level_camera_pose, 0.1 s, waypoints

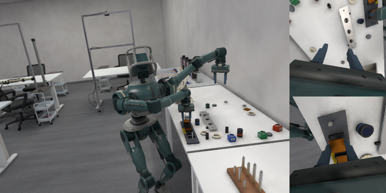R 237 686 1397, 0 100 0, 100 0 -2, 39. L 488 430 1419, -1 100 1, -83 -1 56, 56. Base. Camera 747, -3 32 95, 99 11 0
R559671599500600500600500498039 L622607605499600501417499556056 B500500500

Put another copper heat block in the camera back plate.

R559675600500600500600500497029 L622608605
